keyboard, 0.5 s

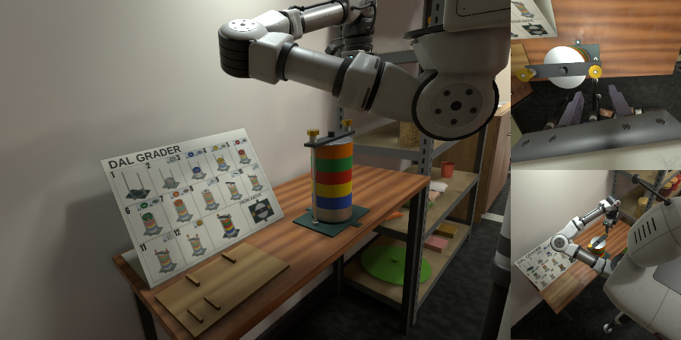R 269 74 800, -1 100 1, 61 0 79, 46. Base. Camera 407, -3 30 95, 100 9 0

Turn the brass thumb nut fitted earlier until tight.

> d26 r18 s28
